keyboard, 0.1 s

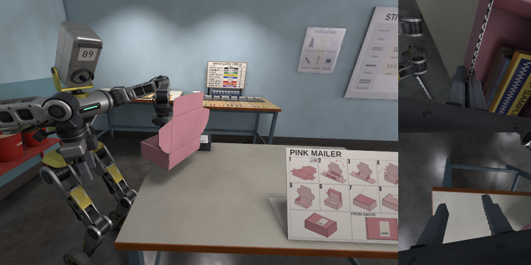R -322 328 456, 5 99 13, -33 -10 94, 50. L -168 383 837, 0 100 0, 85 0 -53, 3. Base. Camera 541, 1 39 92, 100 -4 0

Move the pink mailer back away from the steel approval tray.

L> d1 f21 x3
